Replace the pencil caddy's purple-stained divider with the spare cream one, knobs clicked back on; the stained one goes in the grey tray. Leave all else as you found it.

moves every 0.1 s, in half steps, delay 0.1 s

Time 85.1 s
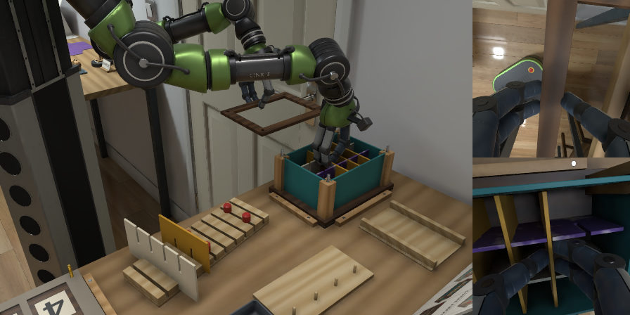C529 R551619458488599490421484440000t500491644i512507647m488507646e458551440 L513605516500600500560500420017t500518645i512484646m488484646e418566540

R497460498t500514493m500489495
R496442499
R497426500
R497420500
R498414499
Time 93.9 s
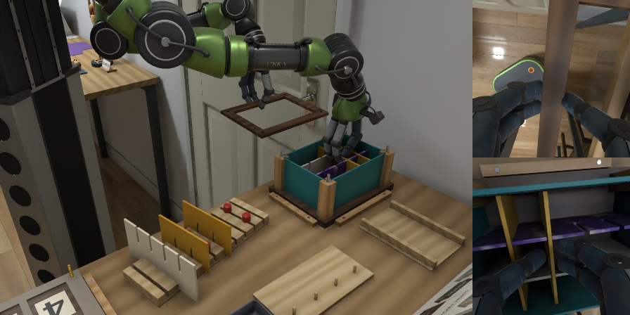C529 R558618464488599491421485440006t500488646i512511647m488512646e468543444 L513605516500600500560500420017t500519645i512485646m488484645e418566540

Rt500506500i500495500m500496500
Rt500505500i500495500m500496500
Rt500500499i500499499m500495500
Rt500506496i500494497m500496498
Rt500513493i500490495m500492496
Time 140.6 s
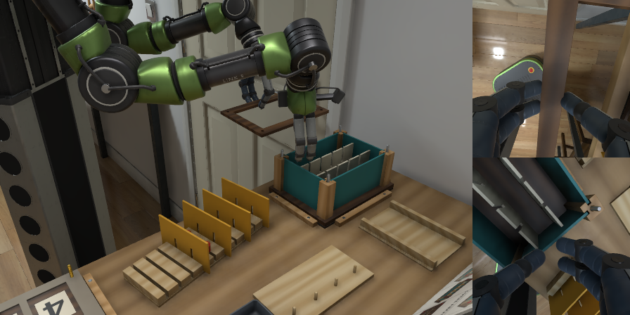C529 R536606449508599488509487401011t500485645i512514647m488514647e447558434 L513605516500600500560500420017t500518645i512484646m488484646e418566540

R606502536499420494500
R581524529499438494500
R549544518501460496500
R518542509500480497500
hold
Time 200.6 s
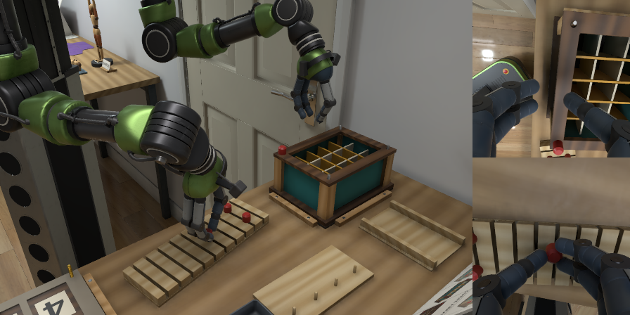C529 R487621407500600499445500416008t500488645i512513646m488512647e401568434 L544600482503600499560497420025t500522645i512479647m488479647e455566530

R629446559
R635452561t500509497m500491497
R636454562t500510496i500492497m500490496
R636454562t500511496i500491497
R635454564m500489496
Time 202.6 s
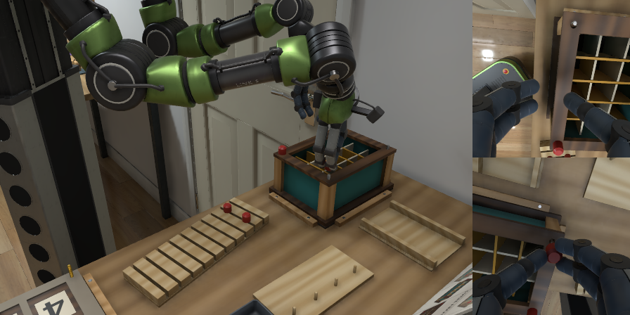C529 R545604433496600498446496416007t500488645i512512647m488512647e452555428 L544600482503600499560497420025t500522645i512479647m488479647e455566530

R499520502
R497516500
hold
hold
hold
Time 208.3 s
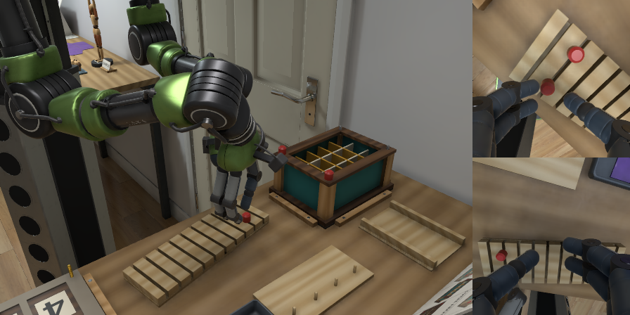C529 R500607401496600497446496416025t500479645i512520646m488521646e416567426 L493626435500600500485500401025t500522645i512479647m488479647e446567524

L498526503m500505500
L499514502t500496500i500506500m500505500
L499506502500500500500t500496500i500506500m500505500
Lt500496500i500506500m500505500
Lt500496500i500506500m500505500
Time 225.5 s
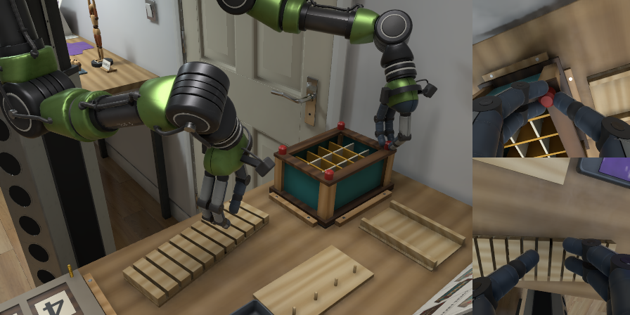C529 R495607398496600497446496416025t500479645i512520646m488521646e414567427 L584609461499600506520506402005t500510644i512488646m488488646e503534509

L496488502
hold
hold
hold
hold
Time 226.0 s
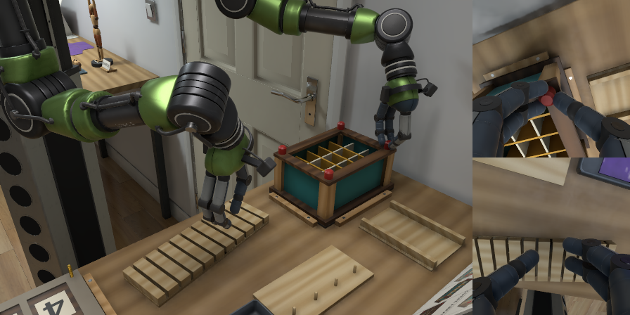C529 R495607398496600497446496416025t500479645i512520646m488521646e413567427 L584608461499600506520506402005t500510644i512488646m488487646e503535509

hold
Lt500483491i500515493m500515493
L499496502t500493497i500507498m500507498
Lt500501500i500499500m500499500
L498490503
L496464502t500501500i500498500m500498500
L491438508t500499499i500500499m500501499
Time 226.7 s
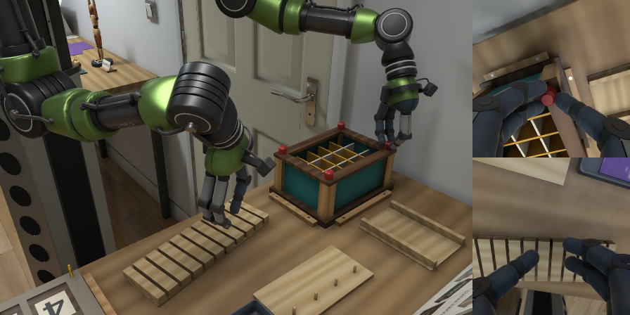C529 R495607398496600497446496416025t500479645i512520646m488521646e413567427 L585608461499600505520505402010t500513645i512486647m488485647e502535509

L468430538t500504500i500496500m500497500
L440438578t500514501i500488500m500488500
L417450611t500516501i500486500m500487500
L404456628
L400460633
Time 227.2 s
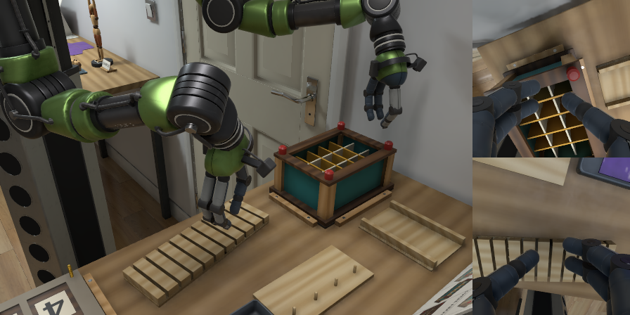C529 R495607398496600498446496416025t500479645i512520646m488521646e414567427 L576595473500600505520505402032t500525645i512476646m488476647e489550519

L399464632
L411468616m500499500
L427474595
L451484561
hold
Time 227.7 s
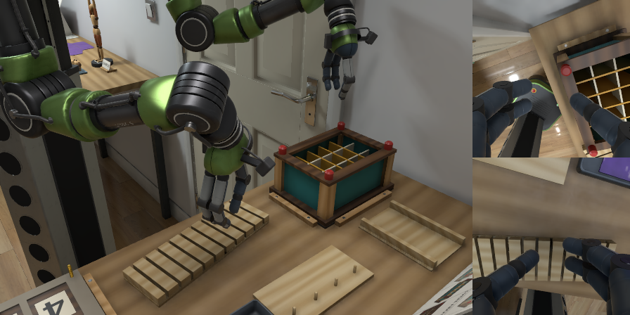C529 R495607398496600497446496416025t500479645i512520646m488521646e414567427 L558588497500600505520505402039t500529645i512472646m488472646e474560530

hold
hold
hold
hold
hold
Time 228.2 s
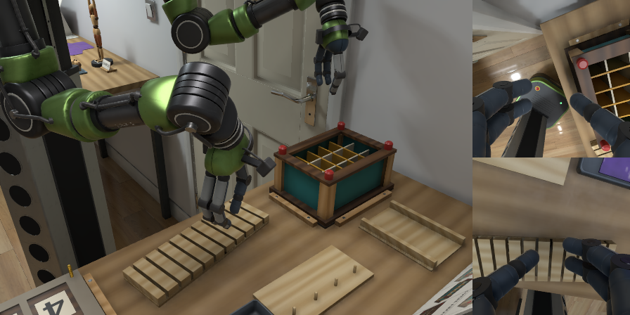C529 R495607398496600497446496416025t500479645i512520646m488521646e414567427 L556588499499600505520505402039t500529645i512472646m488472646e473561530

hold
hold
hold
L499498502
hold
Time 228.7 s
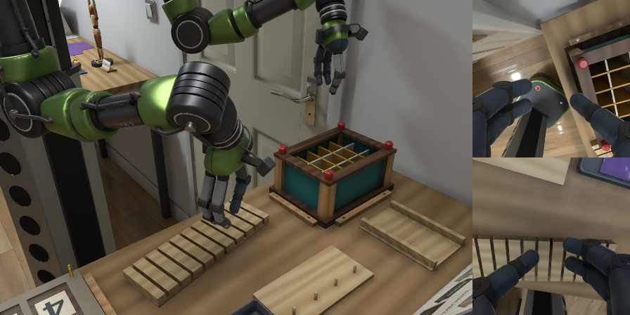C529 R495607398496600497446496416025t500479645i512520646m488521646e414567427 L556588499499600505520506402039t500529645i512472646m488472646e473560530

hold
hold
hold
hold
hold
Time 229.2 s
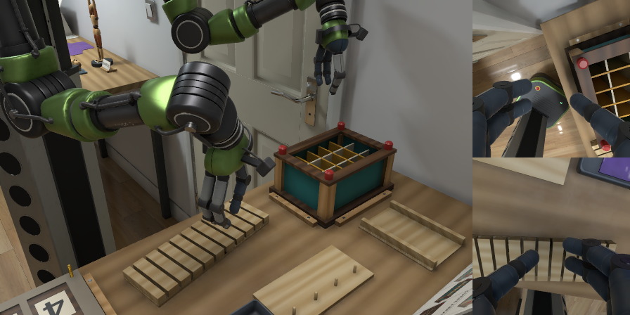C529 R495607398496600497446496416025t500479645i512520646m488521646e414567427 L556588499499600505520506402039t500529645i512472646m488472646e473560530

done
